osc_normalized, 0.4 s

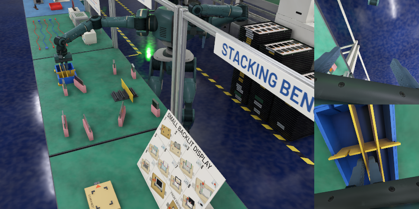R 297 -715 47, 0 1 -100, 49 -87 0, 12. L 395 132 312, 0 0 -100, 0 100 0, 110. Base. Camera 2016 112 960, -83 -9 -55, -12 99 0

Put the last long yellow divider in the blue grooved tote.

[0.048, 0.091, 0.253, -0.001, 0.010, 0.003, 0.35, 0.000, 0.000, 0.000, 0.000, 0.000, 0.000, -1.00, 0.000, 0.000, 0.000]
